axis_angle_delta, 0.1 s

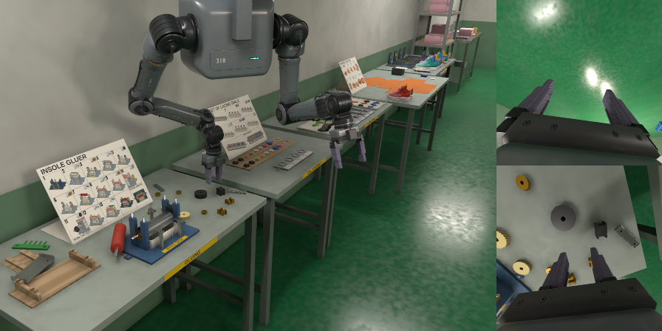R -109 -18 99, 0 0 -100, -23 97 -1, 42. L 417 279 328, 34 8 -94, 2 100 10, 94. Base. Camera 1536 -730 908, -81 44 -38, 46 89 2

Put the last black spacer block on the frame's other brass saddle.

right position: -2.3 3.6 -1.5; rotation: 0.13 0.15 -0.98 2.5
left position: 0.0 0.0 0.0
base: 0.0 0.0 0.0
